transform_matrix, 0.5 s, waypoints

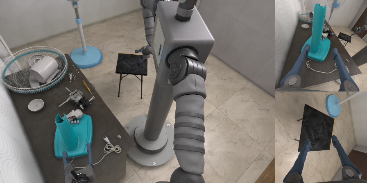R 108 -546 615, 31 -52 -80, 21 -78 59, 80. L 481 398 901, 27 -87 -41, -96 -30 0, 85. Camera 293 672 1675, -10 -61 -79, -99 8 7
right matrix: 0.927 0.206 0.314 0.108 0.349 -0.782 -0.517 -0.546 0.139 0.589 -0.796 0.615; gripper: 0.080
left matrix: 0.123 -0.955 0.269 0.481 -0.388 -0.296 -0.873 0.398 0.913 0.002 -0.407 0.901; gripper: 0.085

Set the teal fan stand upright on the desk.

done
